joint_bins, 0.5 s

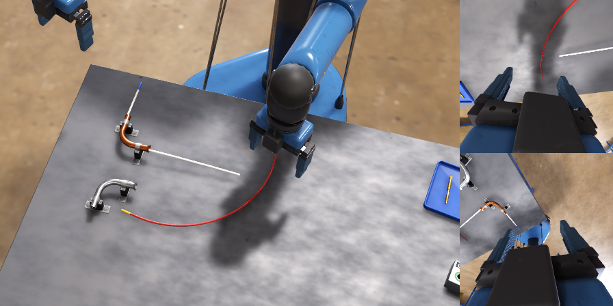R joints -5 26 88 0 -114 5, 576 -169 223, 0 0 -100, 0 -100 0, 94. L joints 10 13 90 0 -102 -10, 508 290 121, 0 0 -100, 0 -100 0, 94. Torso joints 845. Base. Camera 1211 608 1368, -45 -27 -85, -58 81 4

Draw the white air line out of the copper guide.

128 128 127 128 128 128 255 102 137 112 128 135 86 146 128 128 128 128
